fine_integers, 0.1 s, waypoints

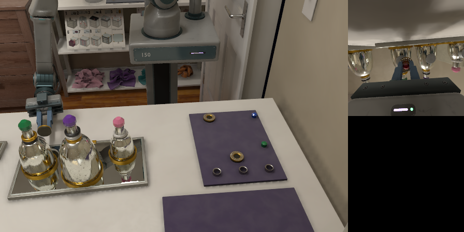R 480 -398 67, 97 17 -18, -17 99 0, 18. Base. Camera 1304 -46 769, -77 6 -63, 7 100 0
48000,-39757,6669,-1479,17467,1231,1756,0,0,0

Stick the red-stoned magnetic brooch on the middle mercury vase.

48220,-40489,6693,-706,16972,593,40,-36,-1,-1
